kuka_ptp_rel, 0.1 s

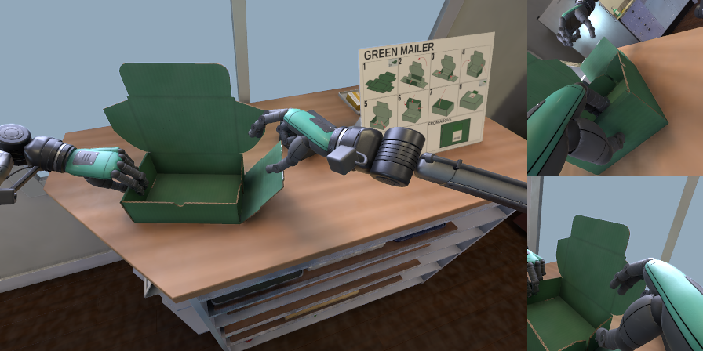R joints 62 59 -70 125 36 -20 64, 468 -3 176, 19 66 -72, 76 36 54, 57, tips 15 10 125, 24 84 126, 6 82 126, -10 40 66, -21 39 60. L joints 30 47 -14 75 109 -91 -95, 479 291 45, 14 -40 -90, 8 92 -40, 3, tips 14 -39 122, 21 -57 124, 5 -57 124, -10 -43 56, -22 -42 51. Torso joints 290. Base. Head 0 42. Camera 116 0 476, 69 0 -72, 0 -100 0

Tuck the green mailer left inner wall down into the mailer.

R: PTP_REL {A1 5.29, A2 3.23, A3 -7.31, A4 -1.43, A5 2.94, A6 8.18, A7 -4.72}
R: GRIP(52.5)
R: SET_index({index_x 0.0, index_y -1.8, index_z 0.0})
R: SET_middle({middle_x 0.0, middle_y -1.1, middle_z 0.1})
L: GRIP(0.6)
